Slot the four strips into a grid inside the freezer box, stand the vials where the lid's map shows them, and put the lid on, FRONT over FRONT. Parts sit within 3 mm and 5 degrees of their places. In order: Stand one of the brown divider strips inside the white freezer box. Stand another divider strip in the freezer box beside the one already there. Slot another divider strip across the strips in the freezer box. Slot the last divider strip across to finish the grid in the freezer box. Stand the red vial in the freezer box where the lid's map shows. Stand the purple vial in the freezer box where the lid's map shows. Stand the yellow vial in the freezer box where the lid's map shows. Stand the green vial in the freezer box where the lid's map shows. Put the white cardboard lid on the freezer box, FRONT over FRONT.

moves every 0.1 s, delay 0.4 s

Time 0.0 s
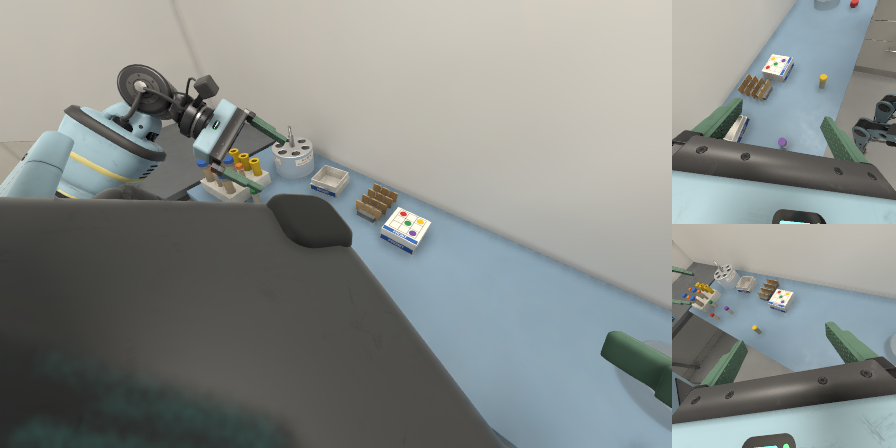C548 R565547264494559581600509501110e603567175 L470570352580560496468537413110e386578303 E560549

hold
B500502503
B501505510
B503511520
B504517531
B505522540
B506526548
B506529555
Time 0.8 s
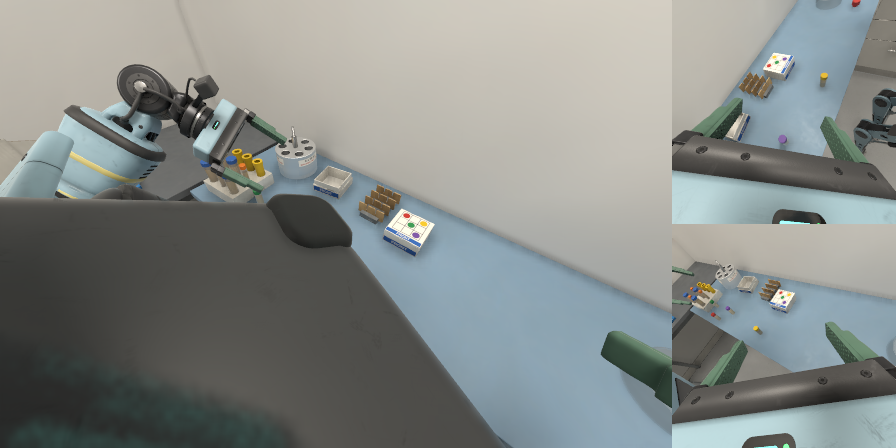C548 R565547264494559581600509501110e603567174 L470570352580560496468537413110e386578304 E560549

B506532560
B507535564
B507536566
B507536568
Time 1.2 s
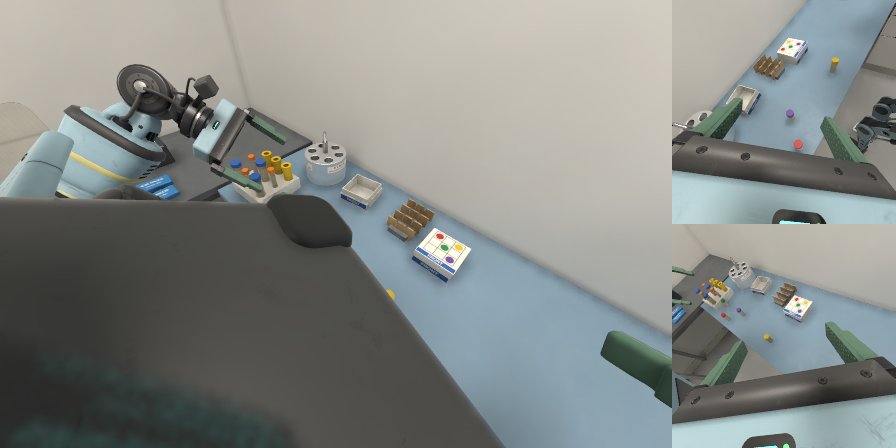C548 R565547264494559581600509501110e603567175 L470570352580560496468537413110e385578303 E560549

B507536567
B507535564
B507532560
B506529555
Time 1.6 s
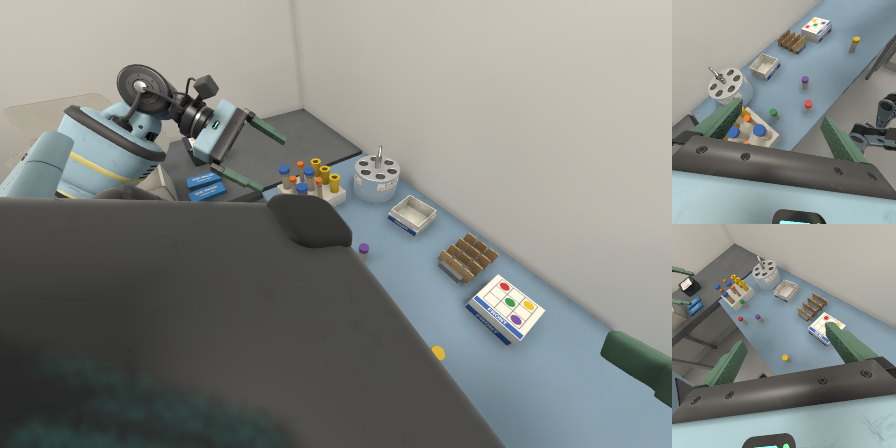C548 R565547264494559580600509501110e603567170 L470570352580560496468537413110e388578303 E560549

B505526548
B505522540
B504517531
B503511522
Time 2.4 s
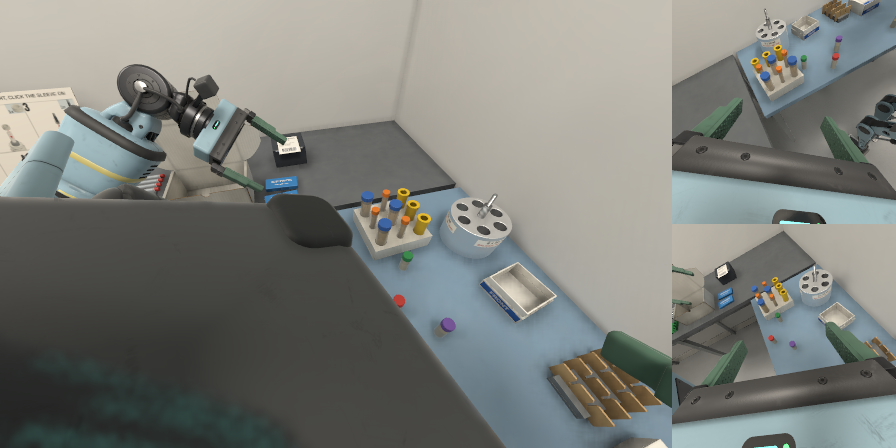C549 R565547263494559580600509501110e603567175 L470570352580559496468537413110e386578303 E560549

hold
hold
hold
hold
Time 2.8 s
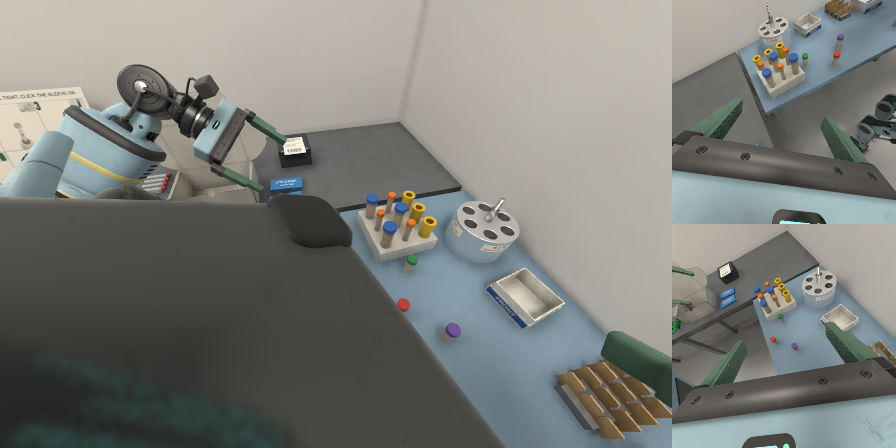C548 R565547264494559581600509501110e603567176 L470570352580560496468537413110e386578303 E560549

E493501
E471504
E439509
E405513
E379517
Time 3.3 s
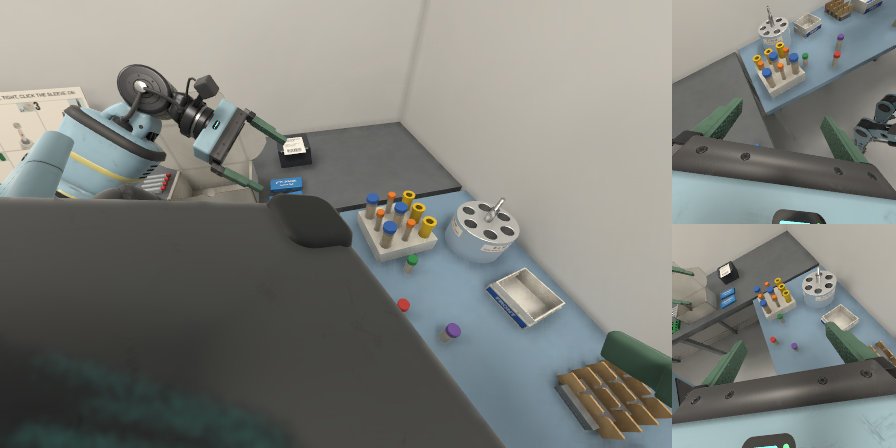C548 R565547264494559581600509501110e603567175 L470570352580560496468537413110e385578303 E560549

E364519
E362519
E374517
E400514
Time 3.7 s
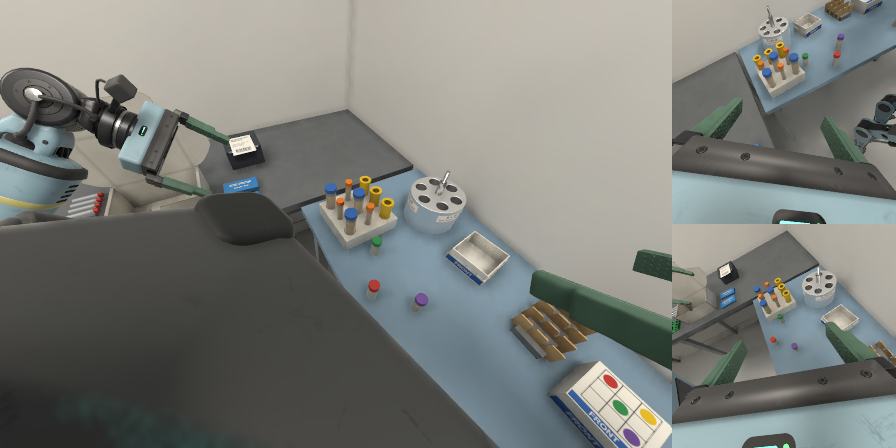C551 R551546284467559574593509535110e617566214 L431569335577560523499537407110e369577260 E540551

E435509
hold
hold
hold
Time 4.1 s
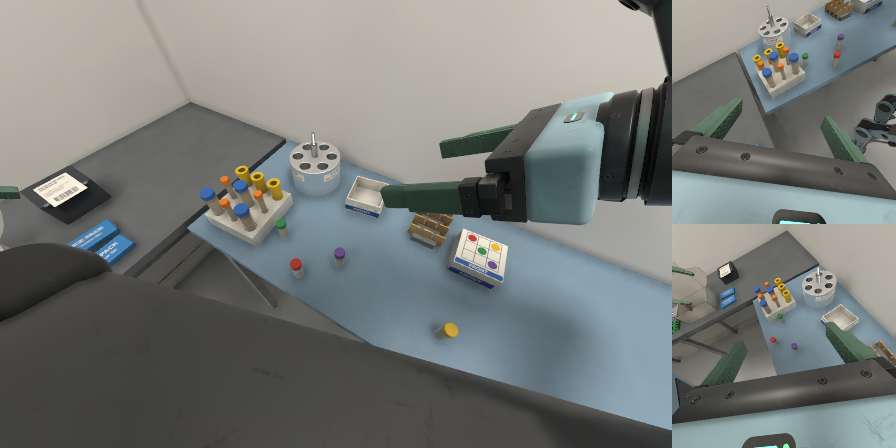C555 R520545302435559548565509576110e612565273 L391568289556560558545537419110e373576193 E511555

hold
hold
hold
R504508505500499499460 L506501509499499500500
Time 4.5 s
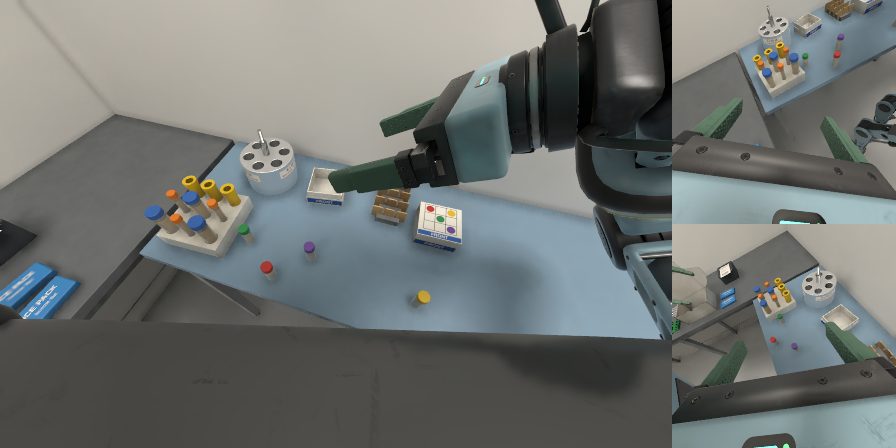C557 R509545304428559537551509585110e605564291 L384568270546560566558537427110e382576172 E502557

R509518512499498497460 L512502520498498499500
R515530521498496494460 L521503534496496498500e480487517
R519540528499495492460 L527504545494494497500e471480528
R522546531499495491460 L531505550493494497500e466475536
R523546531498495491460 L532505551494494497500e466472544
R523546531498494491471 L532505551494494498500e468469552
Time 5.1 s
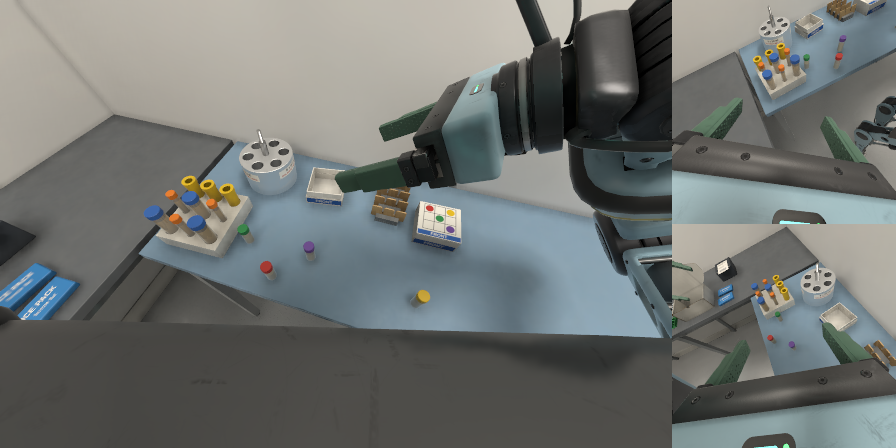C557 R511549307429561536550508586095e607567289 L386568274545560566559535427110e380574174 E502557

R522546531498494491500 L532505551494494498500e472468560
R523546532498495491500 L532505552494494497500e477467563
R523547532498495491500 L532506552494493497500e484467567
R523545532499494491500 L532505551494493497500e492468570
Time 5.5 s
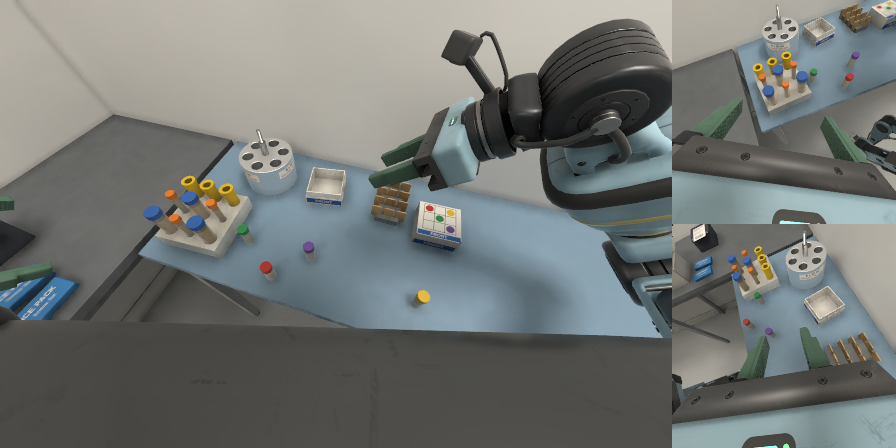C557 R520567319435570528544504590037e613574281 L399570294542565563566526430110e366564189 E501557

R522545530499494491500 L532505551494494497500
R519541526499496492500 L531504552494494497500
R515536520499497494500 L531504552494493497500
R508525511500498497500 L532504551494493497500e521477564
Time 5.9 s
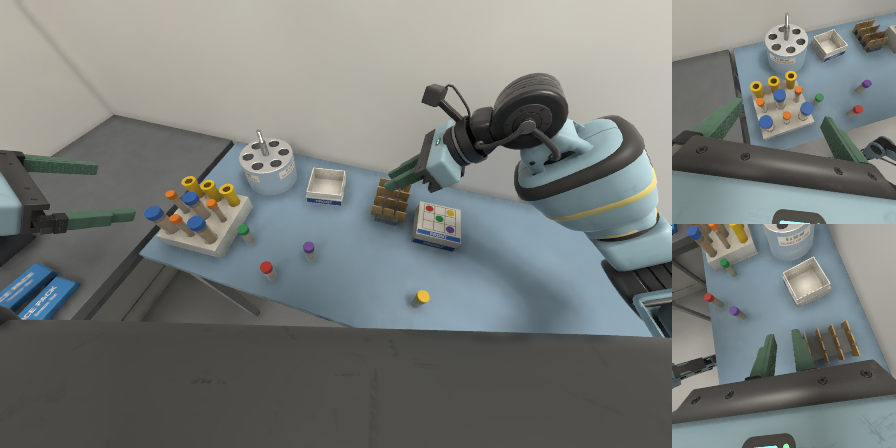C557 R530588333443580520536502593022e615578278 L413573317539569561573516434110e356550217 E501557

R503514504 L530504548495494498500e525479558
R501505501 L523502538496495498500
L515502525497497499500
R499499499 L507500513499498499500
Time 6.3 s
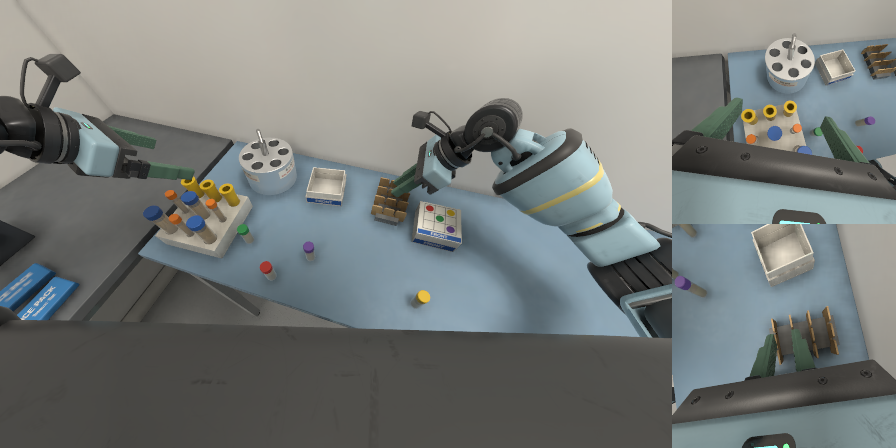C557 R538606344451586514529501596022e612580279 L427575338537574557580507440110e358538247 E501557

hold
hold
hold
R500506502499501498500
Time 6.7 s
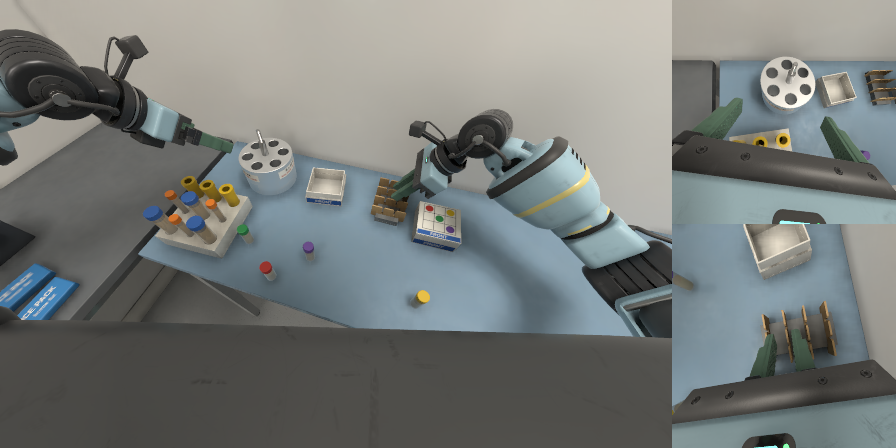C557 R539610345452586514528500596022e611581279 L437577355535577554584500445110e368531266 E501557

R499511504499502497500
R498512503
R499512501500501499500
R500513500
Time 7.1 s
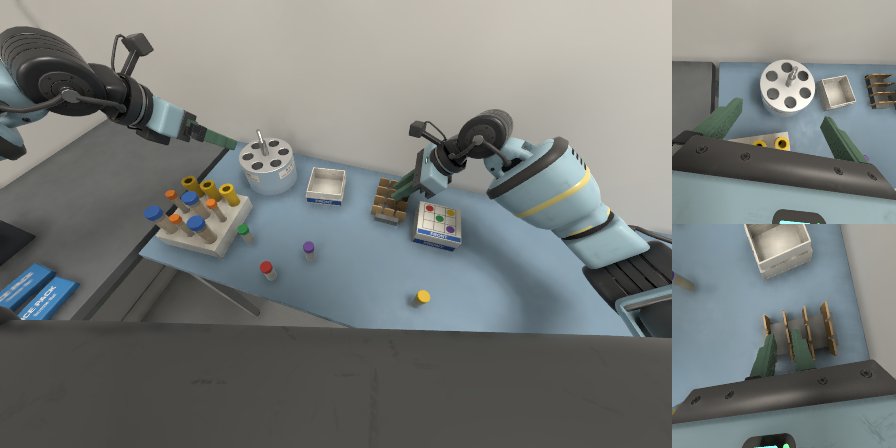C557 R539610345452587515529500596022e611581279 L438576356535576554584500446110e368531268 E501557

R500514500
R500512500
R500508500
R500504500
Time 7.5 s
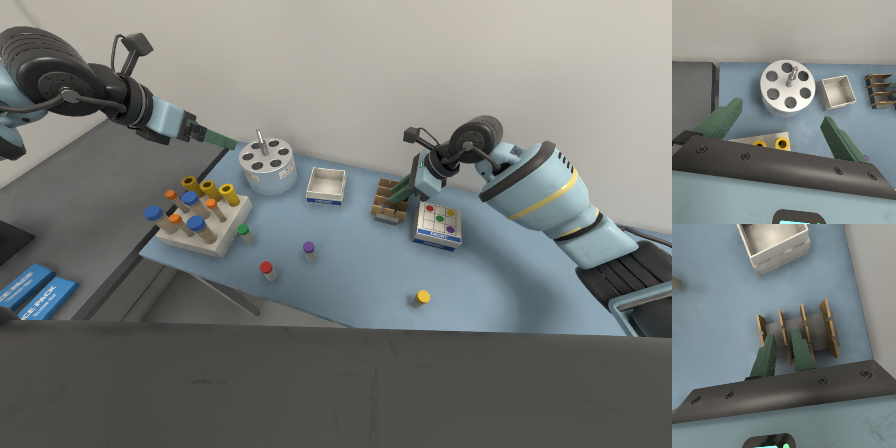C557 R539615346455588515531500595022e610582279 L438576356535576554584500446110e368531267 E502557

hold
hold
R500500500500500500478
hold
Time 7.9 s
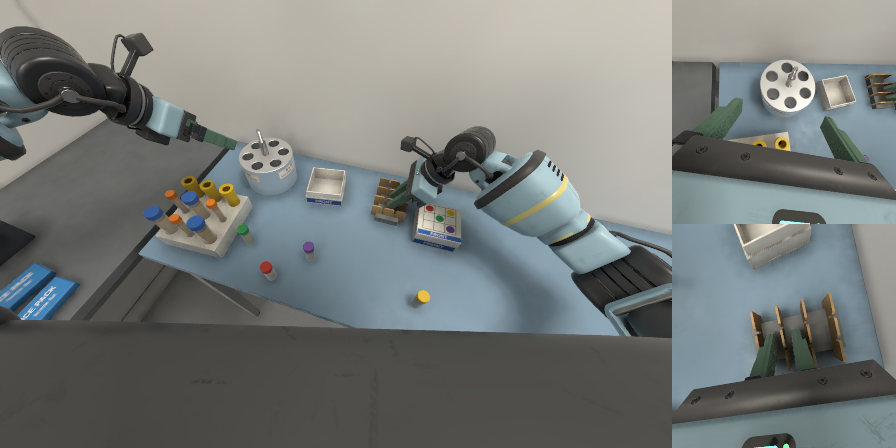C557 R539620346455588515531500595022e610584278 L438576356535576554584500446110e368531267 E501557

hold
hold
hold
hold
hold
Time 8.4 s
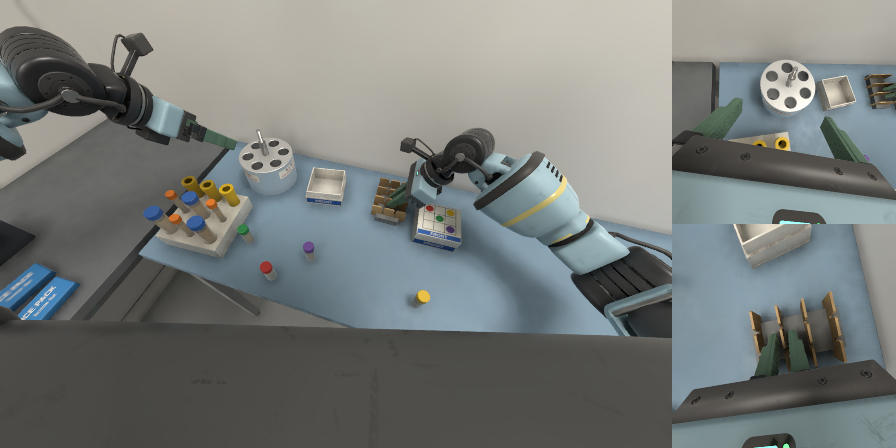C557 R539620346455588515531500595007e610584278 L438576356535576554584500446110e368531267 E501557

R500494500
R500486500
R498476501
R494470503500499500500
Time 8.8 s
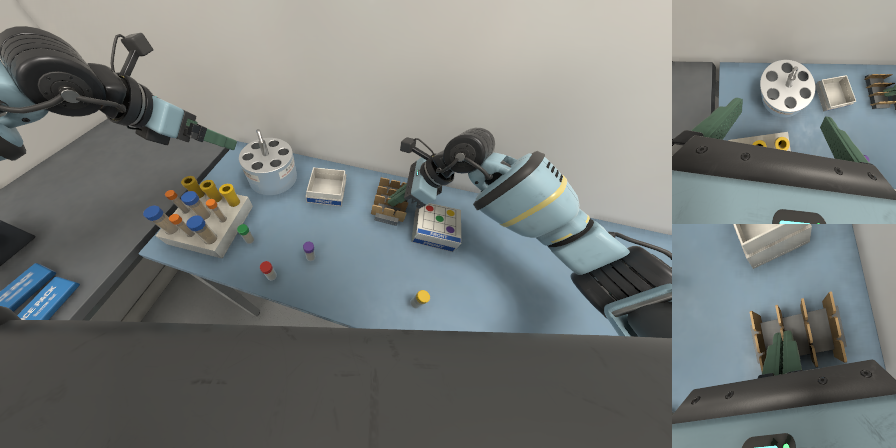C557 R539620346455588515531500595002e610584278 L438576356535576554584500446110e368531268 E501557

R480475509500497500500
R465484516499495500500
R453491521500494501500
R447494524501494501500
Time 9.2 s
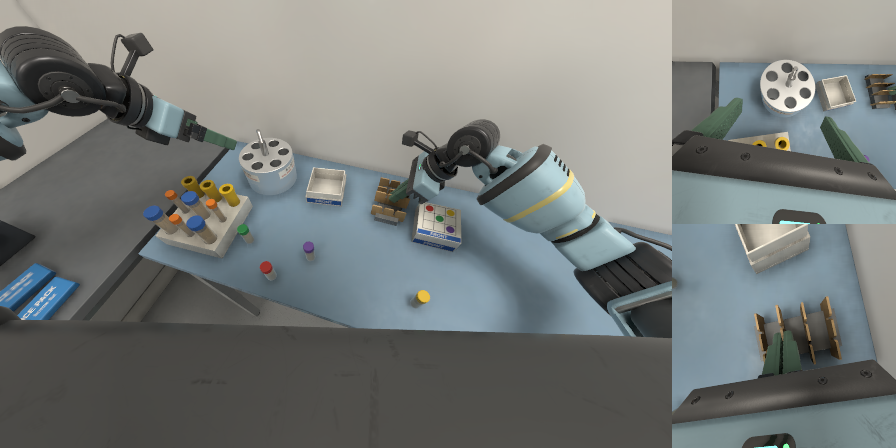C557 R538615347455588515531500595002e610582279 L438576356535576554584500446110e368531267 E501557

R445496525501493501500
R446496524501493501500
R452500521501495501500
R461504518501496500500
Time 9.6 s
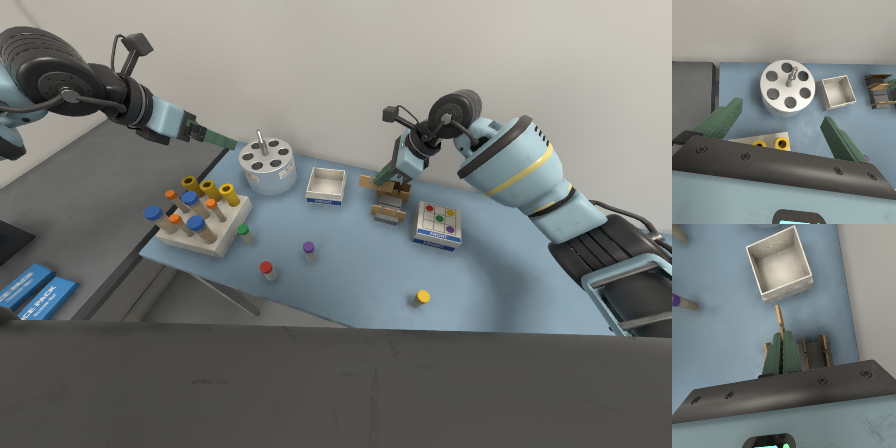C557 R525606353453588511524501597002e598578289 L438576356535576554584500446110e368531267 E501557

R478507511501497500500
R492507505
R499505502 L501500500
R500502500
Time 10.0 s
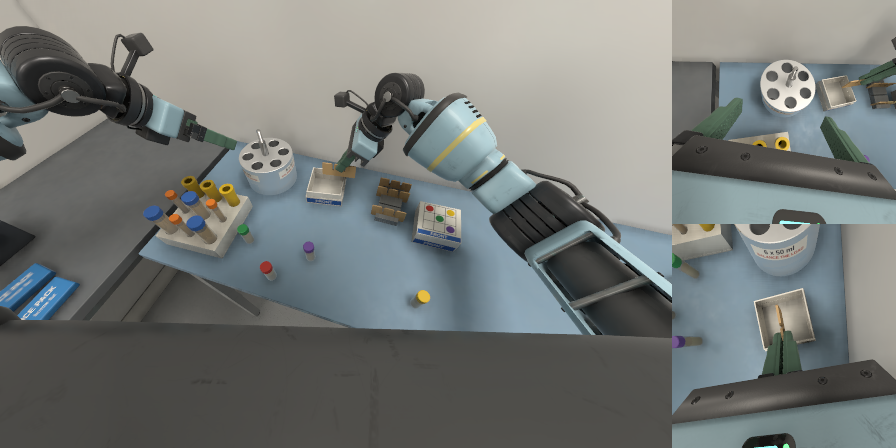C557 R502605363451587507515500599002e575572299 L438576356535576554584500446110e368531267 E501557

hold
hold
R502502502500501499500
R502505503500501498500
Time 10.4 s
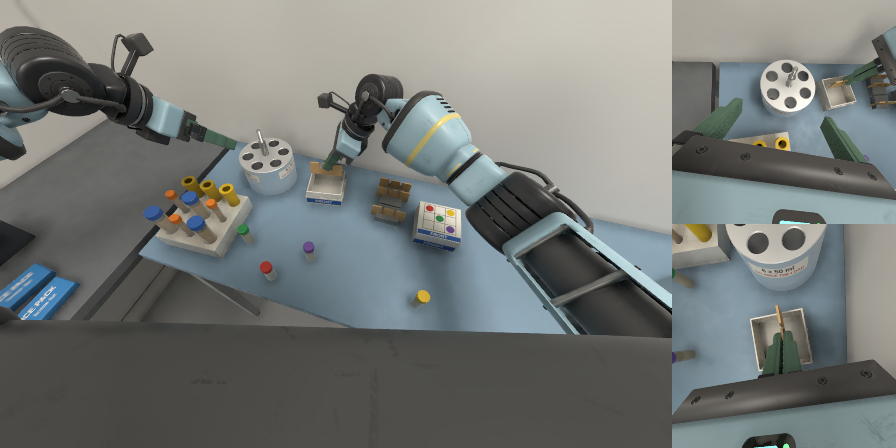C557 R496608366451587506512500599002e566570300 L438576356535576554584500446110e368531268 E501557

R501506503
R500506501500500499500
R500506500
R500507500
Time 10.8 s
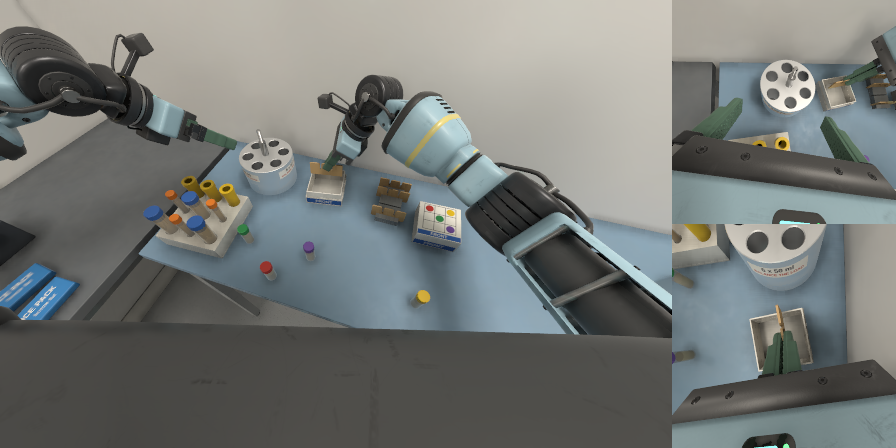C557 R496608366452587507513500599002e567570300 L438576356535576554584500446110e368531268 E501557

R500511500
R500515500
R500517500
R500516500
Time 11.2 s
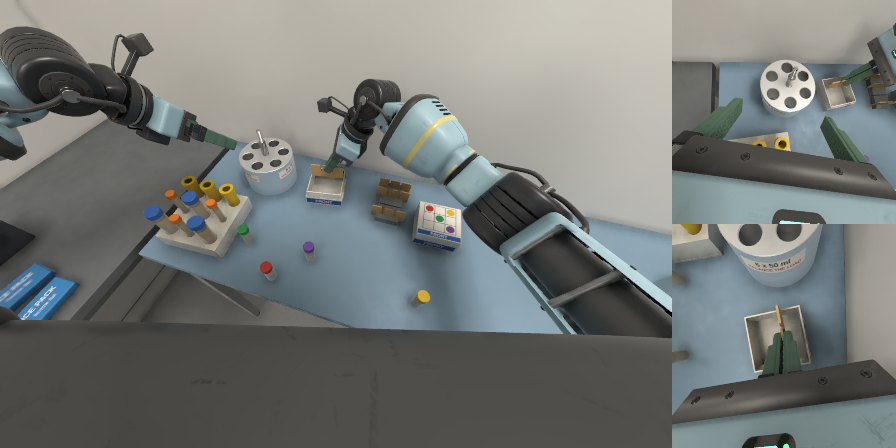C557 R497611367453588507513499599002e565570300 L438577356535576554584500446110e368531268 E501557

R500513500
R500509500
hold
R500501500
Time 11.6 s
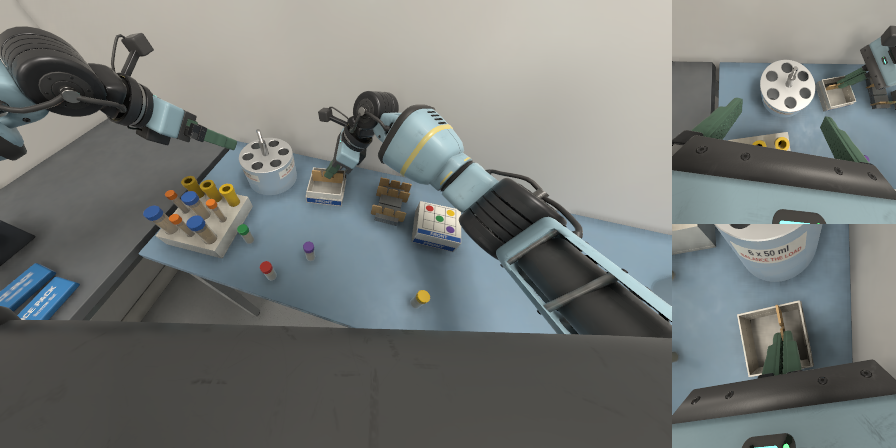C557 R497617367453588507513499599002e565572299 L438577356535576554584500446110e368531268 E501557

hold
hold
R500500500500500500518
hold
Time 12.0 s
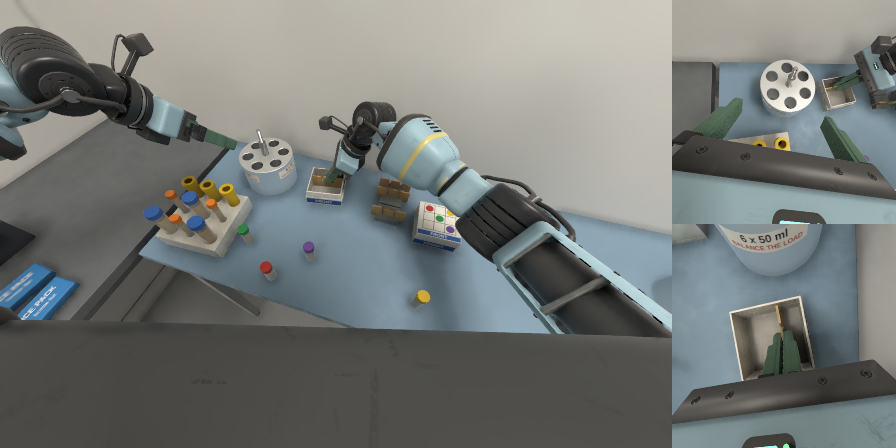C557 R496621367453588507513499599002e564574299 L438576356535576554584500446110e368531268 E501557

hold
hold
hold
hold
hold
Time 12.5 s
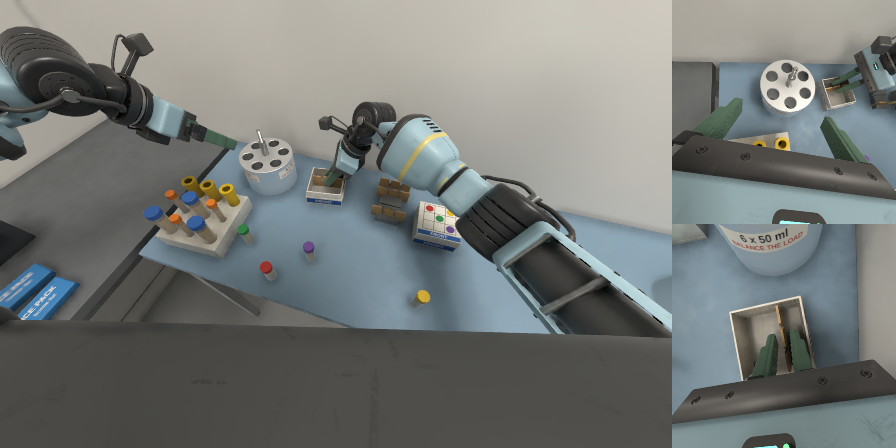C557 R496621367453588507513499599020e564574299 L438576356535576554584500446110e368531268 E501557

hold
hold
R500493500 L510503498500504501460
R502484500500501500500 L522506496499508502460
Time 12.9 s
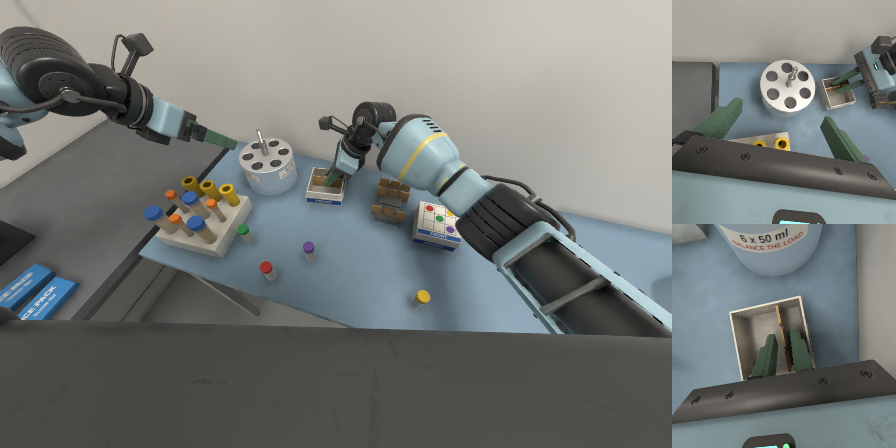C557 R496621367453588507513499599020e564574299 L438576356535576554584500446110e368531268 E501557

R509475498500503500500 L538511494499514503460
R518471494500506501500 L550514492499518504460
R532472489501510502500e544508492 L555516491499520504460e525496530
R544477485502514503500 L554515491499520504460e527495530
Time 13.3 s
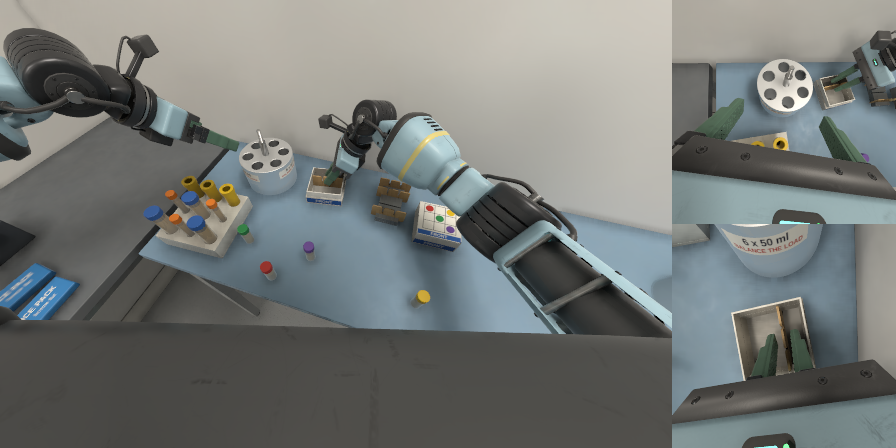C557 R497619367453588507513499599020e565573299 L441577355536577553582501443099e369531268 E501557

R551479484502517503500 L554516490499520505473
R554478482501518503500 L556516490498520505500
R555477482501518503500 L557517490498521504500
R556477482502518503500 L556517489499521504500
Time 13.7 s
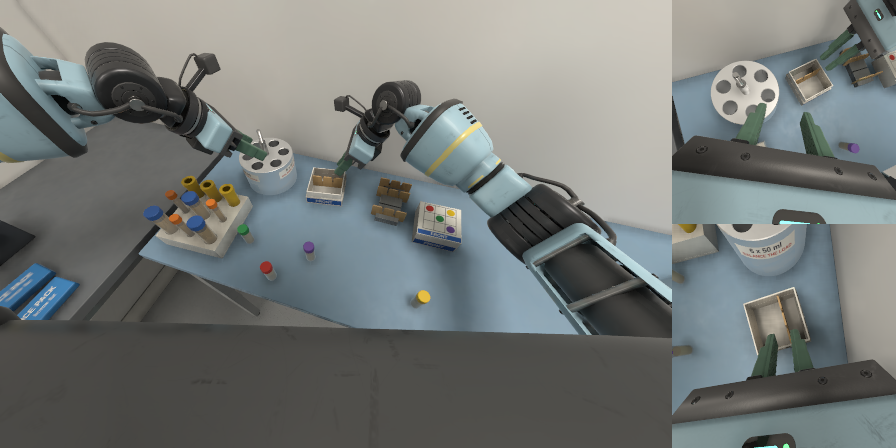C557 R507607363453587514525498597020e577573298 L462584352544580540564504423041e377531279 E502557

R556477482502518503500 L556516489499521505500e547506527
R556478481501518503500 L556516489499521505500e550506524
R557478481501519503500 L556517489499521504500
R557477482502519503500 L555517490498521504500
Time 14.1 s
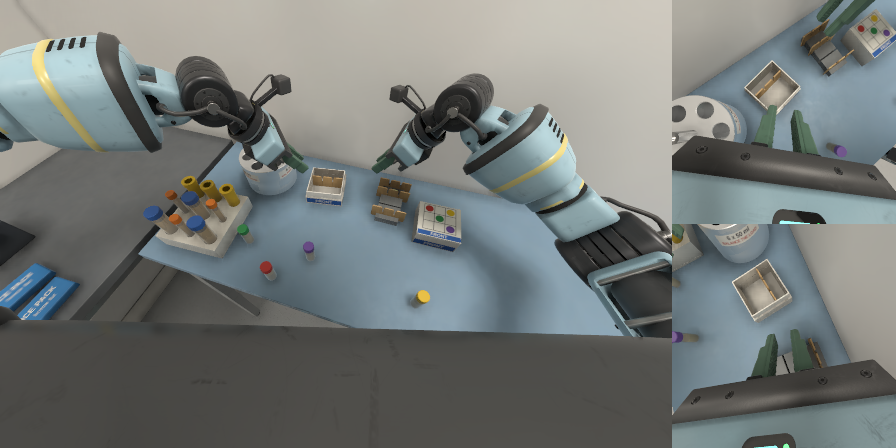C557 R530597356455584529550497586020e602577288 L486591348549584523536505407022e392532293 E501557

R556477482502518503500 L555517490498521505500
R556477481502518503500 L554516490499521504500
R556478481502518503500 L547517490499518504500
R555478481502518502500 L537518492500514503500
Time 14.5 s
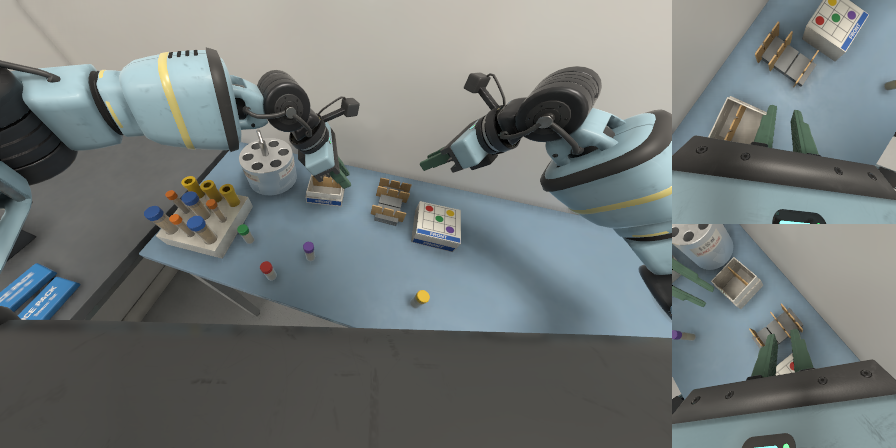C557 R555587347462581544573497569020e622574274 L511598343547588506504505400022e414536304 E501557

R545481485501514502500 L521516496500508501500
R531487490501510502500 L507512500500503500500
R516493495 L500506501
R505498498500502500500
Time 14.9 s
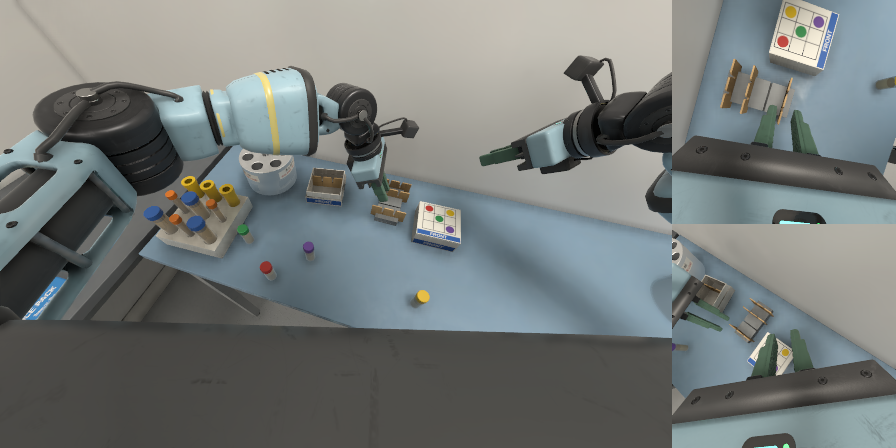C557 R583576338474577558590499543020e640563250 L534607338540591490473501404022e445546307 E501557

hold
L500500501
hold
hold
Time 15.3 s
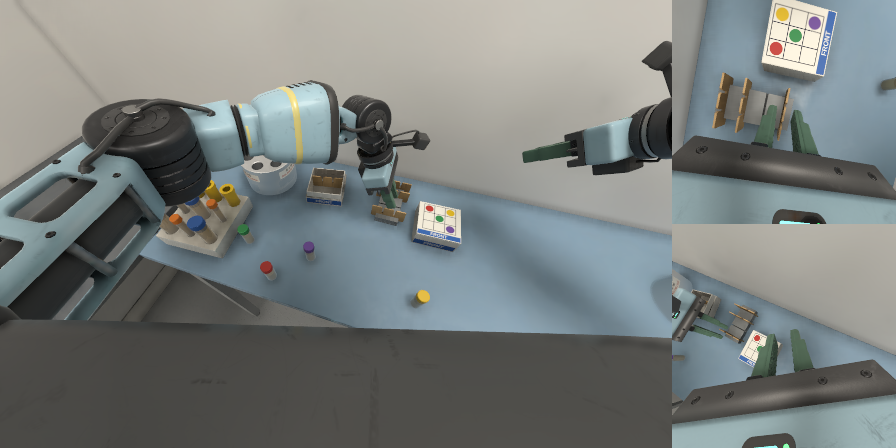C557 R591572335478576561594500534020e644557242 L536610338540591489470501405022e448548307 E502557

L499504499501500502500
L497509498502501503500
L498511498501501502500
L499512500500500501500
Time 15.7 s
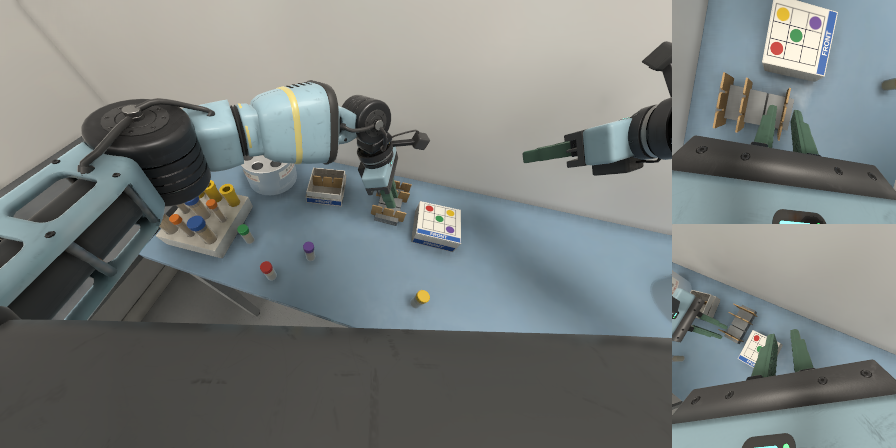C557 R591572335478576561594500534020e644558242 L536610338540591489470501405022e448548307 E501557

L500513500
L499514500
L499512500
L500509500
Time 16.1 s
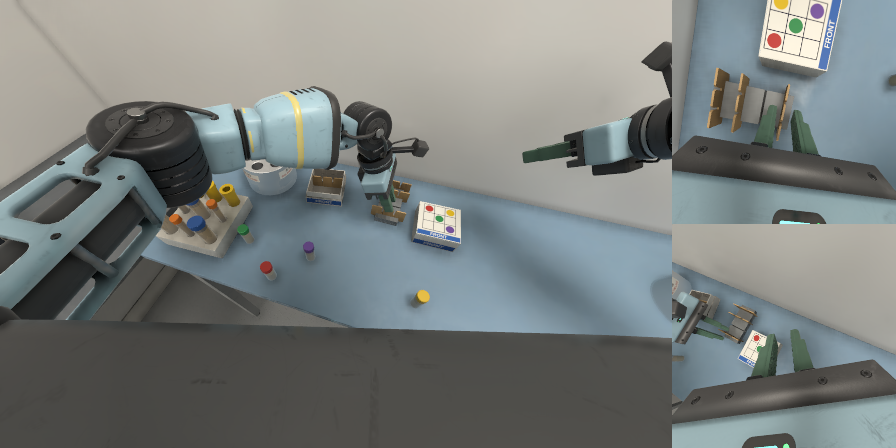C557 R591572335478576561594500534020e644558243 L535614338537592490469502405022e448549307 E501557

L500505500
L500502500
hold
hold
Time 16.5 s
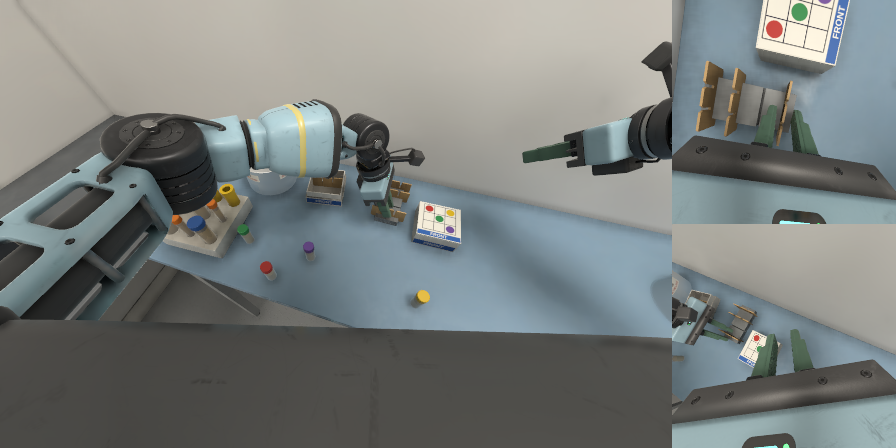C557 R591572335478576561594500534020e644558243 L535619338537592490469502405022e449552306 E501557

L500500500500500500478
hold
hold
hold
hold
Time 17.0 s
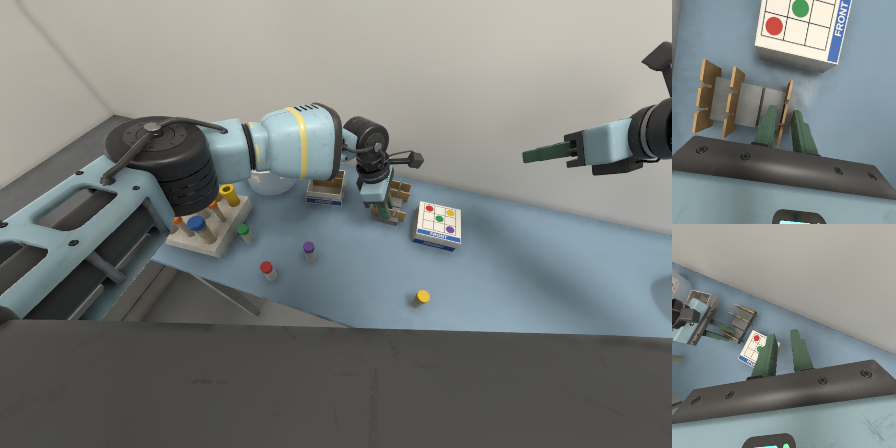C557 R591572335478576561594500534020e644558243 L535620338537592490469502405022e449553306 E501557

hold
R492505503499496499503 L500493500
R483512507498491499500 L500485500
R470521513498485498500 L498476502
R460529516497479498500 L494472503500499500500e493480503
